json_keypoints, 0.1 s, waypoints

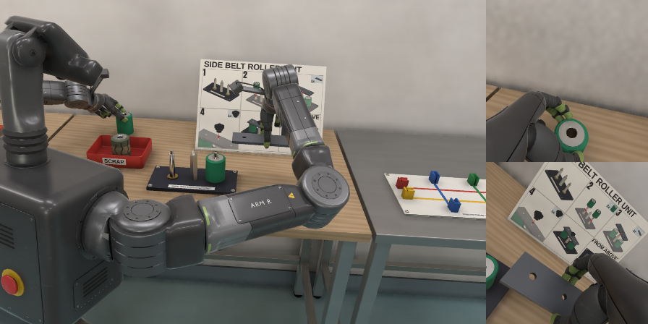R 605 -217 152, 0 0 -100, 92 38 0, 51, tips 15 14 124, 24 80 126, 7 80 126, -10 43 56, -22 42 51. L 678 344 66, 52 -44 -73, -65 -76 -1, 48, tips 15 -15 124, 24 -78 125, 6 -78 125, -10 -40 63, -21 -39 57. Base. Camera -345 -558 643, 80 34 -49, 42 -91 5
{"right": {"points": [605.5, -216.8, 272.5, 572.6, -230.7, 152.5, 638.3, -203.6, 152.4], "thumb": [14.9, 13.9, 124.4], "index": [23.7, 79.8, 125.6], "middle": [7.1, 80.2, 125.9], "ring": [-10.0, 43.2, 55.6], "little": [-21.8, 41.5, 50.7]}, "left": {"points": [614.9, 397.0, 153.9, 655.5, 318.2, 66.1, 699.8, 370.0, 66.6], "thumb": [15.4, -14.9, 124.2], "index": [24.3, -78.1, 125.3], "middle": [6.1, -77.9, 124.8], "ring": [-10.0, -39.9, 63.2], "little": [-21.3, -39.3, 57.3]}, "base": [0.0, 0.0, 0.000]}

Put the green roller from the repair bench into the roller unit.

{"right": {"points": [605.3, -217.9, 273.0, 579.0, -228.2, 153.0, 631.1, -206.1, 153.0], "thumb": [15.6, 29.9, 122.5], "index": [22.8, 71.1, 124.7], "middle": [6.9, 72.1, 124.4], "ring": [-10.3, 42.6, 55.6], "little": [-21.4, 41.5, 50.7]}, "left": {"points": [615.7, 397.8, 163.9, 660.1, 323.8, 76.3, 695.2, 364.4, 76.3], "thumb": [18.3, -57.4, 110.3], "index": [21.2, -55.1, 120.3], "middle": [5.2, -54.9, 117.9], "ring": [-10.0, -39.9, 60.9], "little": [-20.3, -40.3, 55.3]}, "base": [0.1, 0.0, 0.000]}
